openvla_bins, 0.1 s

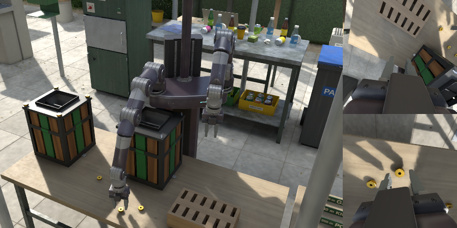R -259 470 1705, -2 85 52, -99 -9 11, 50. L 188 95 1595, -3 86 51, -99 -8 8, 32. Base. Camera 1323, 2 -86 -51

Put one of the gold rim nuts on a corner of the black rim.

128 128 128 128 128 128 135 128 128 128 128 128 128 86 128 128 128
